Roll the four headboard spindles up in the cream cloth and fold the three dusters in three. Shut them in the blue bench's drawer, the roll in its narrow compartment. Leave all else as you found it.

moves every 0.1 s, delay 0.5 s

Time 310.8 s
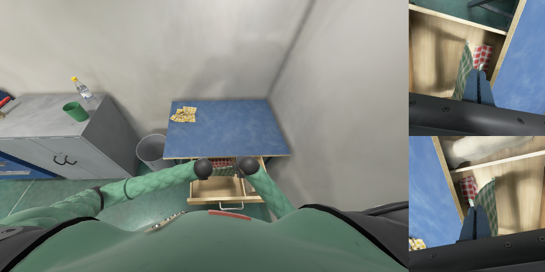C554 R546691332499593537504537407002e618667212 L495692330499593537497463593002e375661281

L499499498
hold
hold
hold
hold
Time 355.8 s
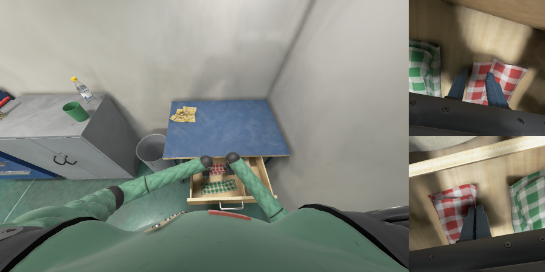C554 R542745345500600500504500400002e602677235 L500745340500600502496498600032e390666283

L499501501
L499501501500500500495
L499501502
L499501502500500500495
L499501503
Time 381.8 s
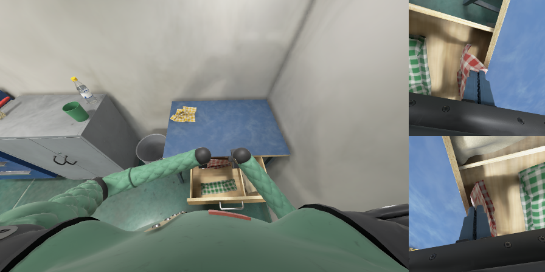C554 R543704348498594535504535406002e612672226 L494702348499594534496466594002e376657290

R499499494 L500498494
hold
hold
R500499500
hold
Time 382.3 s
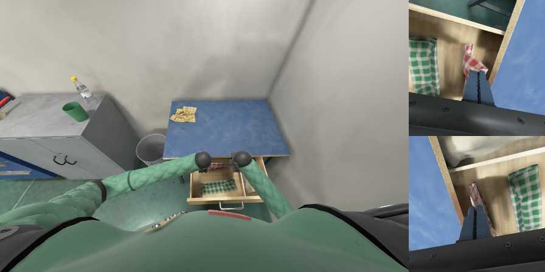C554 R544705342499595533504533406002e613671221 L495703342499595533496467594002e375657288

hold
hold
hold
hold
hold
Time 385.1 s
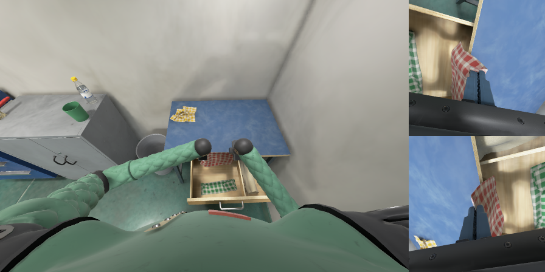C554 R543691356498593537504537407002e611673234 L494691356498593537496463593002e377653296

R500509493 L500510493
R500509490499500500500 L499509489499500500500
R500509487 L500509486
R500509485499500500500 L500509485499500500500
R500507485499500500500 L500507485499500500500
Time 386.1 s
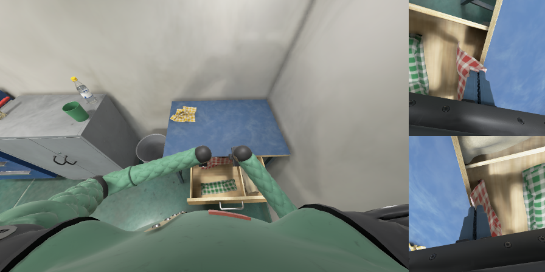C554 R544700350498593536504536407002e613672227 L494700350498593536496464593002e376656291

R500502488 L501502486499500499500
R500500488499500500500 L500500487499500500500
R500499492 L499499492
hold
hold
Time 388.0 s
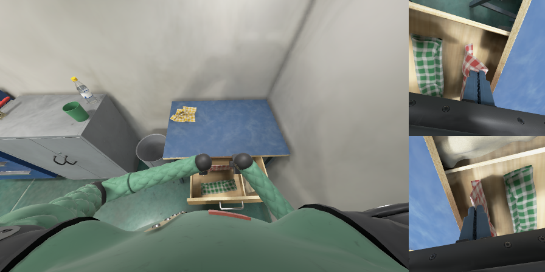C554 R544704340499595533504533406002e614670219 L495703339499595532496468595002e375658286

R500510490497500499500 L500512492498500499500
R500513489 L500513491497500500500
R500515490497500500500 L500514490
R500516492 L500513489498501500500
R500509496499500500500 L500507493
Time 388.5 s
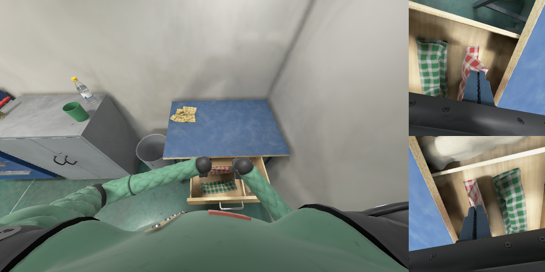C554 R544707333498595530504530405002e615669213 L495709336499595530496470595002e376660284

L499502497499500500500
hold
hold
hold
hold
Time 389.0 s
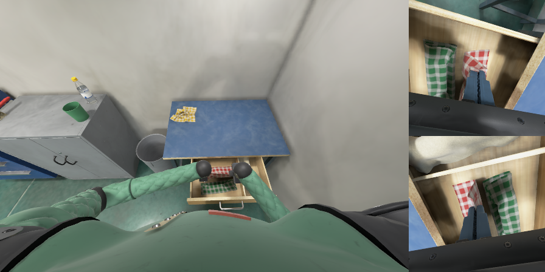C554 R544715329499597526504526404002e615668210 L495716332499597526497474597002e376661280

R500499498
R500499495 L500500499
R500500494 L500502499
R500502498 L500504500501500500500e500499503
R499504504501500500500 L499506501
R499507510502500500500 L499507502502500500500
R499509515 L499508503
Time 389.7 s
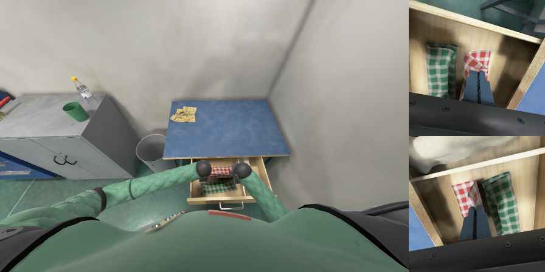C554 R544715328499597526504526404002e615668210 L495716332499597525496475597002e376661280

R499510516502500500500e492506512 L499509503502500500500
R499511516e492506511 L499510504
R499511516502500500500e493506511 L499510505502500500500
R499511517503500500500 L499510508503500500500
R499511517503500500500 L499511511503500500500
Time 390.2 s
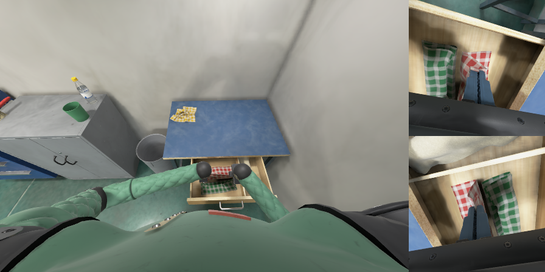C554 R544718330499596527504527404002e615668210 L495719332499596527496473596002e376661281

R499512516502500500500 L499510512
R499512513502500500500 L499510511502500500500
R499511509502500500500 L499510508502500500500
R499511503499500500500 L499511502499500500500
R500511498495500500500 L500511498495500499500
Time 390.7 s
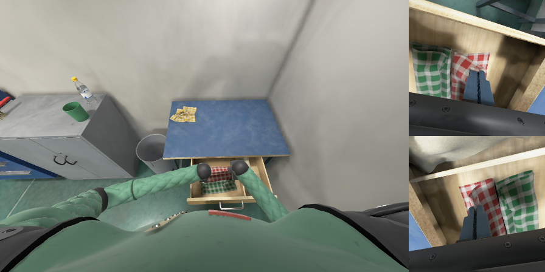C554 R544724339499595530504530405002e612671215 L495725335499595530496470595002e377662280

R500511497493500500500 L500510496494500499500
R500509497493500500500 L500509495493500500500
R500508495492500499500 L500507494492500500500
R500506494491500499500 L500506493491500499500
R500503493491500499500 L500504492491500499500
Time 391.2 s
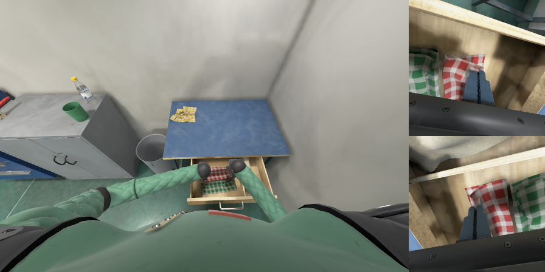C554 R544731345499595532504532405002e610672219 L495732340499595532496468595002e378662281

R500502492491500500500e494504509 L500502491491500500500
R500500494494500500500 L500500493494500500500
hold
hold
R499499499
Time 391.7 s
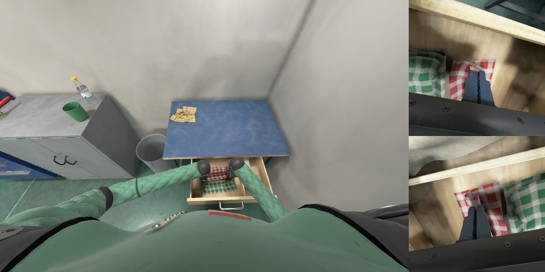C554 R544737343499598519504519402002e609673224 L495737338499598519496481598002e380663281

hold
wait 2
R500492503505500500500 L499492504505500500500
R499486507510500500500 L499486509510500500500
R499484509512500501500 L499484511512500500500
R499484509512500501500 L499485511512500501500
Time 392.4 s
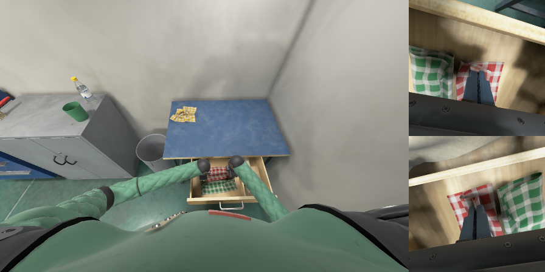C554 R544737341500599510504510401002e607674226 L495738335500599510496490599002e381663282

R500485509510500500500 L499486510510500501500
R499487509508500500500 L499487509508500501500
R499489509507500500500 L499489509507500500500
R499492507507500500500 L499491507507500500500
R500497505505500500500 L499497505e499497504
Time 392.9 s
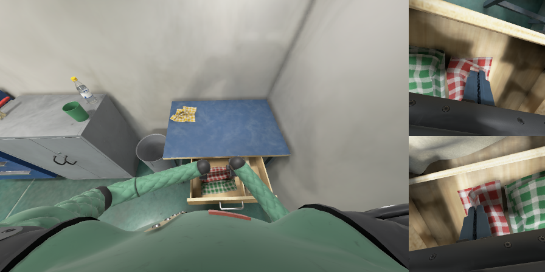C554 R544732344499597524504524403002e609673224 L495733339500597524496476597002e379662281

R500503502 L499503502
R500509501 L499509501
R499513500e494503501 L500513500
R499509500e494503501 L500509499
hold
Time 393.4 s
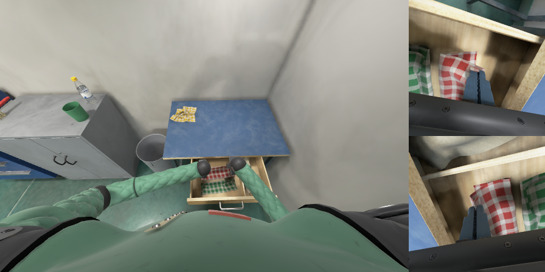C554 R544727349499593537504537407002e610672221 L495727344499593537496463593002e378661282

L499499499
R500498499
hold
hold
hold
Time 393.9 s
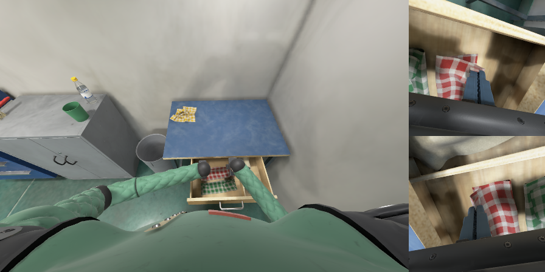C554 R544732350499593537504537407002e609673221 L495732345499593537496463593002e379662282

R500504498497500500500 L500504497497500500500
R500509497494500500500 L500509495494500500500
R500510497492500500500 L500510494492500499500
R499509496492500499500 L500508494492500499500
R499506495492500499500 L500506493492500500500
R500504494492500499500 L500505492493500500500
R500503493493500500500 L500504491493500500500
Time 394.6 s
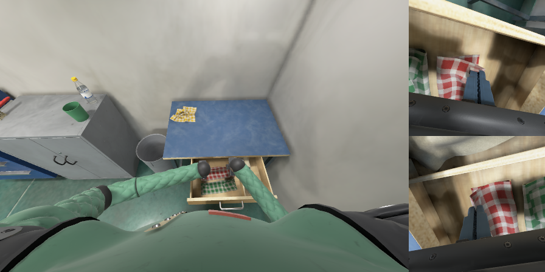C554 R544733349499594535504535406002e609673222 L495734344499594534496466594002e379662282

R500504493493500500500 L500504490493500500500
R500504494493500500500 L500503491493500499500
R500503495493500499500 L500504493493500499500
R500504497494500499500 L499505497494500500500
R500506500494500500500 L499505500494500500500
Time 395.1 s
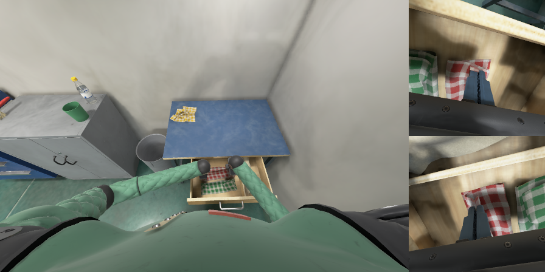C554 R544738347500598521504521402002e608674227 L495738341499598521496479598002e381662283

R500507503495500500500 L499506502495500500500
R499506505496500500500 L499506503496500500500
L499504503497500500500
R500500500499500500500 L500500501
L500498499
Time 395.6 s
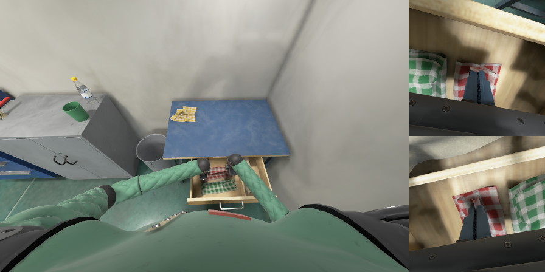C554 R544741345500600509504509400002e606675230 L495741338500600508496492600002e382663283

hold
hold
R500501500499500499500 L499501499499500500500
R500503500498500499500 L500503500498500500500
R500503499498500500500 L500503500498500500500
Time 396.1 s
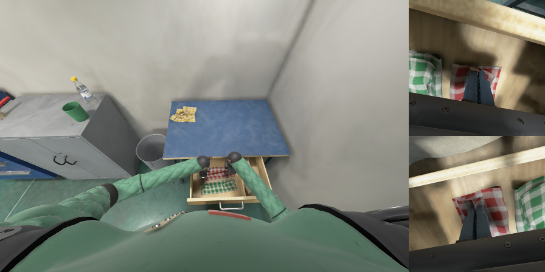C554 R544743346500600504504504400002e605676234 L495744339500600503496497600002e384663284

R500502499498500500510 L499502499498500500510
R500500499498500500505 L499501498499500500505
R500500498499500500507 L499501498500500500508
L499500498
R500500497500500500509 L499500497500500500503
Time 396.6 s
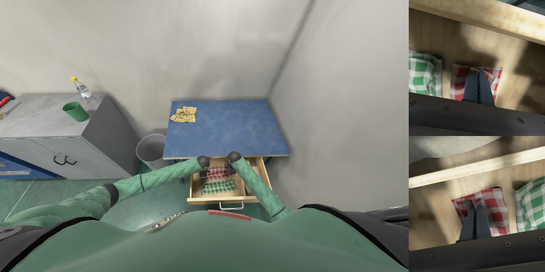C554 R544744347500600502504502400002e604676235 L495744339500600501496499600002e384663285

R500500496e496502498 L500500496
R500500495500500500506 L500500495500500500508
R499500494 L500500494
R499500494500500499505 L499500494500500500505
R500500494 L499500494
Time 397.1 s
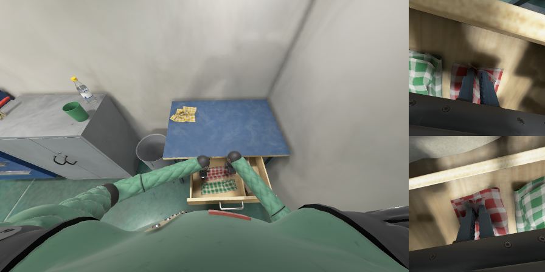C554 R544745346500600500504500400015e604676236 L495745339500600500496500600012e384663285

R500500494500500500506 L500500495500500500505
R500500494 L500500495
R500500495500500500506 L500500495500500500506
R500500496 L500500496
R500500497
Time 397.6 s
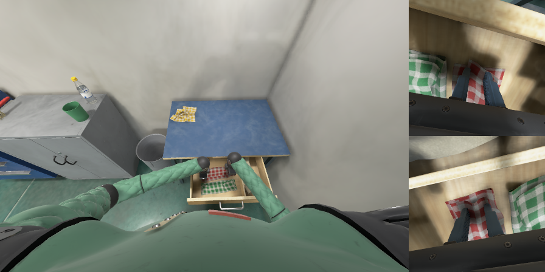C554 R544745344500600500504500400026e604676234 L495745337500600500496500600024e384663284

L500500498
R499499498 L500499498
R499496498 L500497498
R500492498 L499493499
R500487499 L499488499
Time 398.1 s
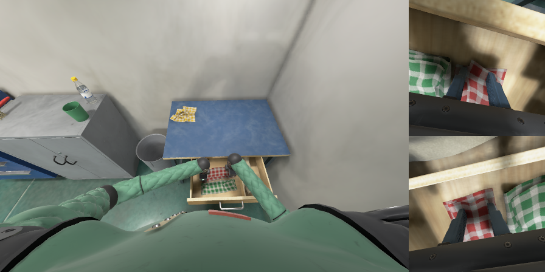C554 R544745342500600500504500400038e604676233 L495745336500600500496500600035e384664283

R499485500501500500497 L500485500501500500497
R499484500507500500500 L501484500506500500500
R499484500512500501494 L501484501512501500500
R498483498515500501500 L502484501515500501500
R497481496516500501500 L504482501516500501500
R496481494516500501500e505494474 L506480499516500501500
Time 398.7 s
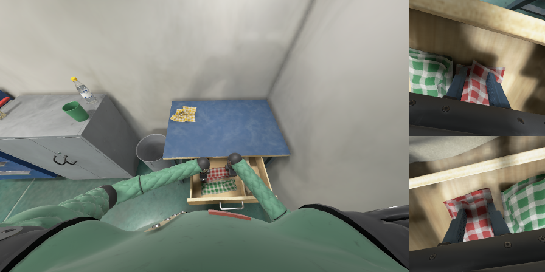C554 R544742342500600500504500400038e605675232 L495742335500600500496500600035e383663283

R496481494515500500500e503495474 L505480499515500501500
R497487496510500500500 L503488499510500500497
R499495499504500500497 L501496500504500500497
L500499500500500500497
hold
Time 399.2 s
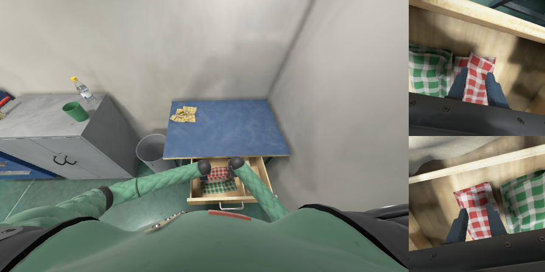C554 R543733342499598520504520402032e610673223 L496734336499598520496480598032e380663281

hold
hold
hold
hold
hold
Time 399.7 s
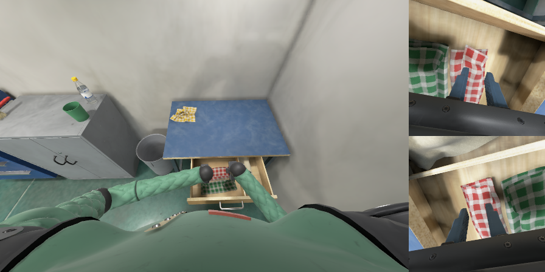C554 R542729341499594534504535406029e611671216 L498729336499594534496466594029e380663280

L499500500
hold
hold
hold
R499506500501500500493 L500506499502500500493
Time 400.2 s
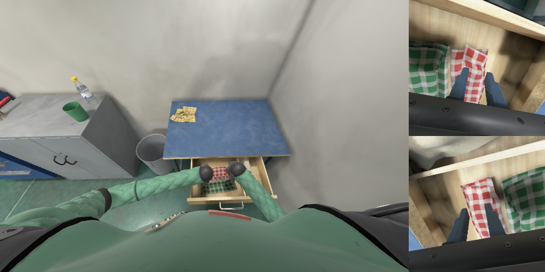C554 R542729341499594534504534406029e611671216 L498729336499594534496466594029e379663280

R498513502502500500500 L500513500503500500500e503501501
R498516503503500500493 L500516501503500500500
R499514503504500500500 L500515502503500500493
R499514502504500500493 L501514500503500500493
R499513501503500500500 L500513500503500500493
R499513500502500500500 L500513499503500500494
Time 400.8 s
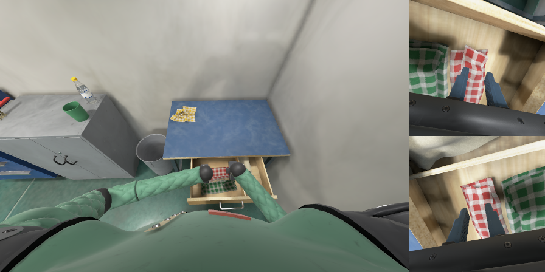C554 R542730341499594535504535406023e611671215 L498730336499594535496465594029e380663279

R499513499502500500500 L499513500502500500497
R499512499 L500510499502500500500
R500509499502500500500 L499507500
R500503500503500501503 L499504500502500500500
R499500501504500501503 L499501502504500500500
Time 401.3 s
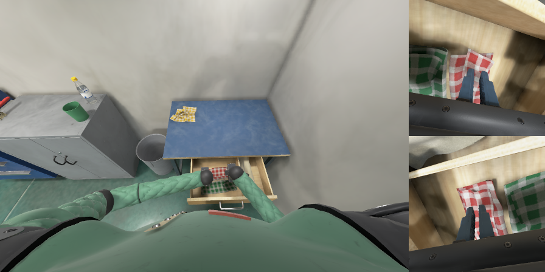C554 R542738342499592540504540408008e609672215 L498739337499592539496461592012e381665278

R499500504504500500503e495502498 L499501505505500500500
R500500507505500500503e494502499 L499501508505500500500
R500501509505500500503 L499501510505500500500
R500500510505500500503 L498501512505500500500
R500500512505500500503 L498501514505500501500
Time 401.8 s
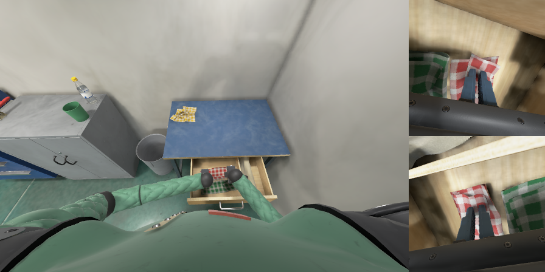C554 R542743343498590543504544410008e608672213 L498744337498590543496457590007e382666277

R499500513505500500500 L498501516505500501500
R499501514505500500497 L498501517505500500500
R499501514505500500500 L498501517505500500500
R500500509 L499501511
hold
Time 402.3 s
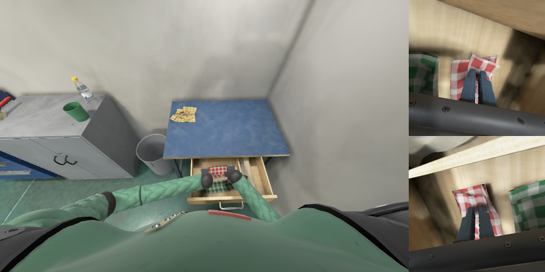C554 R542743346498586551504551414009e606673213 L498743342498586550496450586007e383666277

hold
hold
hold
R500500499
hold
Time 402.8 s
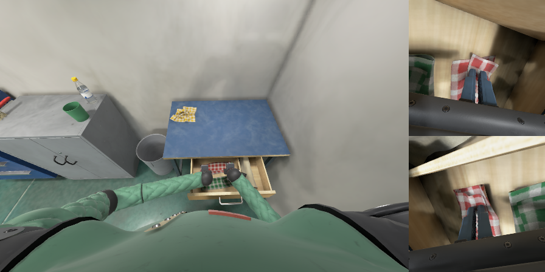C554 R541743353498582557504557418005e604674215 L498743350498582557497443582007e384666279

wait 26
R500500497 L499502498
R501500494 L499502495e499499502
R501500493 L500502493
R500501493 L500502492
R500501493 L500502492
R500501492 L499502492
R501501492 L499502493
R501501493 L500502493
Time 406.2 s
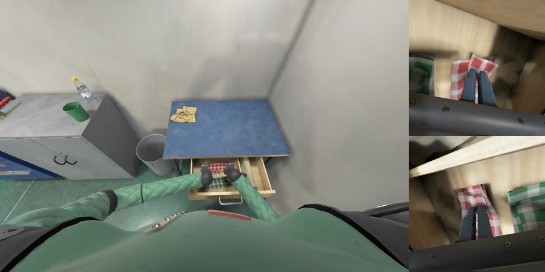C554 R541743352498582557504557418005e604673214 L498743349498582557497443582006e384666279

R500501493 L500502492
R500501493 L500502493
L500502495
hold
hold
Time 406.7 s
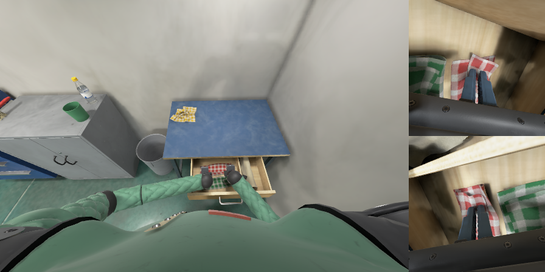C554 R541743349498582558504558418005e605673211 L498743346498582557497443582006e383666278

R500502499 L499503498
R500503499
hold
R500503498 L500504498
L500504497
R501503497
L500503496
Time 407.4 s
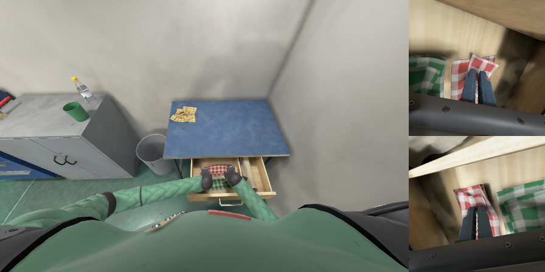C554 R541743347498582558504558418005e605672210 L498743344498582557497443582006e383666277

R500503497 L500503496
R500503496 L500504495
R501503495 L500504495
R501503495 L500503494
R500503495 L500503494
hold
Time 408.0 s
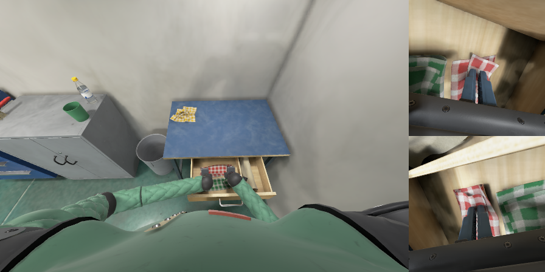C554 R542743347498582558504558418005e606672209 L498743344498582557497442582006e383666277

hold
hold
R501503497 L499504497
L500504496
R501503496 L500503495
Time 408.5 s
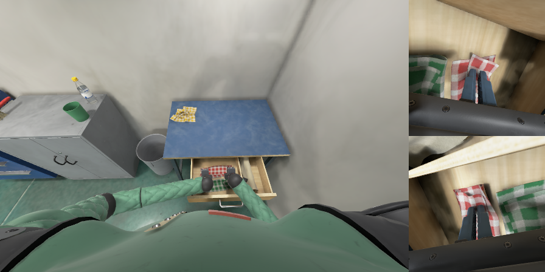C554 R542743345498582558504558419005e606672208 L498743342498582558497442582006e383667276

R501503496
R501503495 L499504496
L499504495
R501503495 L499503495
R501503495 L500503496
R501503496 L500504496
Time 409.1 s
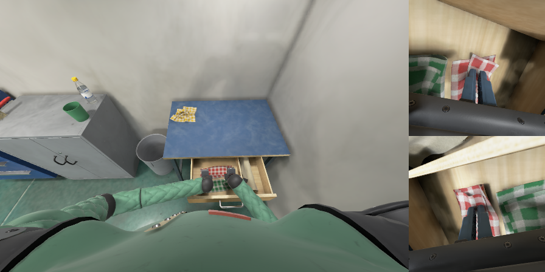C554 R542743344498582558504558418005e606671207 L498743341498582558497442582006e383667275

R501503496 L499504496
R501503496 L499503496
R501503496 L500503496
R501503496 L500504496
R501503496 L500504495
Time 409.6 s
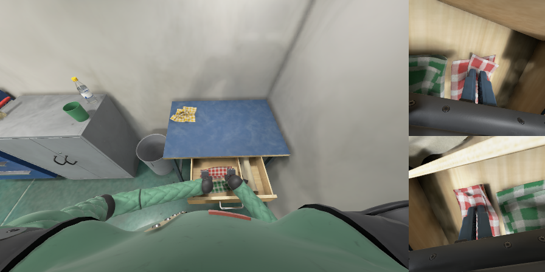C554 R542743343498582558504558419005e606671206 L498743340498582557497443582006e383667274

R501503496 L500503495
R501503496
R501503497 L500504497
hold
hold
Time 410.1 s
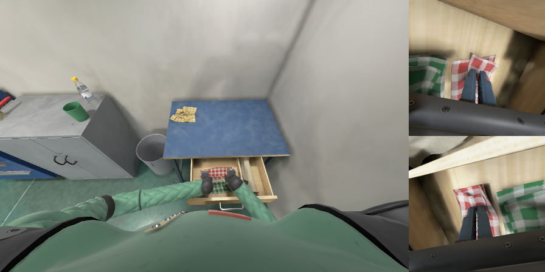C554 R542743341498582558504558419004e606670205 L498743338498582557497443582006e383667274

hold
R501502498 L499502498
R501501498 L499501498
R501500499
L500500499
hold
R500499500 L500500500
R500499502e497502502 L499500501
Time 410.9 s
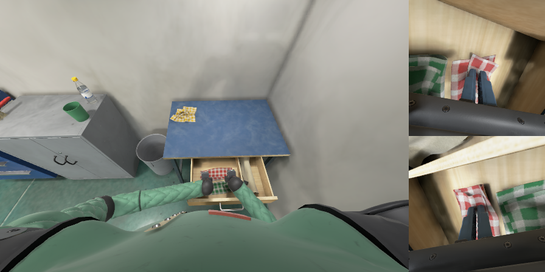C554 R542743340498582558504558418005e607670204 L498743337498582557497443582006e383667273

R500500504 L499501503
R500500505 L499501505
R500500506 L499500507
R500500508 L499500509
R499500510 L499501509
R499500510 L499501510e501497509
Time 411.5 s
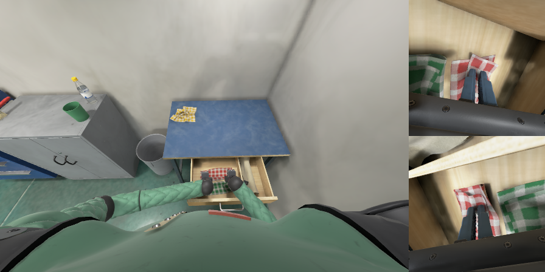C554 R542743340498582557504557418006e606670204 L498743337498582557497443582007e382667273

R500500510 L498500511
R500500512 L498500513
R499499513 L499500512
R499499508 L499500508
hold
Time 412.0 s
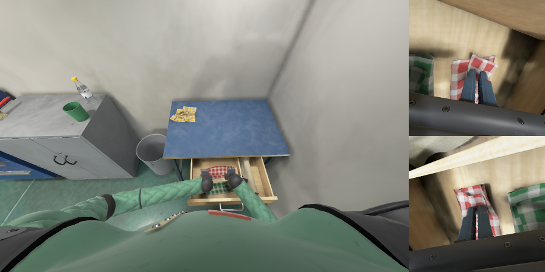C554 R542743344498582557504557418005e605671207 L498743341498582557497443582007e383667275

hold
R500500502501500500500 L499500503501500500500
R500500506502500500500 L499500506502500500500
R499499507503500500500 L499500508503500500500
R499500508503500500500 L499500508503500500500
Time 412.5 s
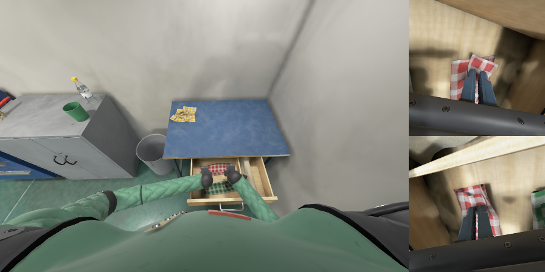C554 R541743350498582557504557418005e605673212 L498743346498582557497443582007e383666278

R499500507503500500500 L499500508503500500500
R500499507 L499501507
R500500507502500501500 L500500507502500500500
R499500508503500501500 L500500508503500500500
R499500507503500500500 L499501508503500500500
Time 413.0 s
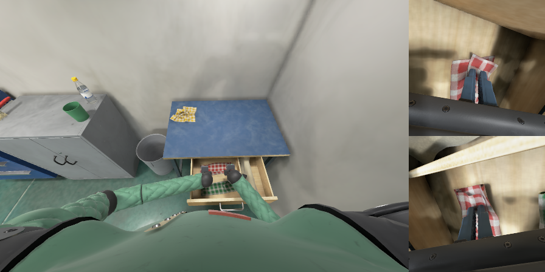C554 R541743352498581559504559419006e604673212 L498743349498581559497441581007e384666279

R499500506 L499501507502500500500
R500500506502500500500 L499500507502500500500
R500500507503500500500 L499501508503500500500
R500500507503500500500 L499501508503500500500
R499500507503500500500 L499501507503501499500
